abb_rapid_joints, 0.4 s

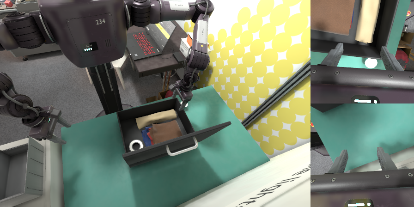R joints 105 80 -104 131 -73 7 75, 376 -239 262, 11 26 -96, 92 -39 0, 62. L joints 87 78 -104 116 -70 -1 31, 375 315 158, -1 -15 -99, -100 9 -1, 80. Torso joints 805. Base. Camera 750 -56 848, -50 30 -82, 45 89 6
T_ROB_R: MoveAbsJ [104.8,79.8,-103.7,131.5,-73.2,6.6,75.5], vmax, fine, tool0;
T_ROB_R: g_MoveTo 62.3;
T_ROB_L: MoveAbsJ [86.7,78.5,-104.0,116.2,-69.9,-1.1,31.3], vmax, fine, tool0;
T_ROB_L: g_MoveTo 80.1;
Set_torso [805.5];
Set_base [0.0,0.0,0.0];

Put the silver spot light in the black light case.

T_ROB_R: MoveAbsJ [104.8,79.7,-103.8,131.4,-73.2,6.6,75.5], vmax, fine, tool0;
T_ROB_L: MoveAbsJ [85.0,88.1,-103.8,113.2,-69.8,0.3,18.7], vmax, fine, tool0;
T_ROB_L: g_MoveTo 76.1;
